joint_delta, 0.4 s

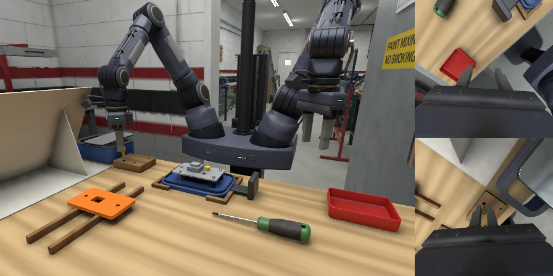R joints 4 23 -3 107 -25 50 58, 432 -282 955, 0 0 -100, -76 -65 0, 12. L joints 1 6 -4 113 -23 61 -44, 367 291 1033, 0 0 -100, -76 -64 0, 52. Torso joints 540. Base. Camera 982 274 1198, -88 -39 -28, -41 91 1

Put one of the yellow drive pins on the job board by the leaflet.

R506529491511491458507488 B500500500
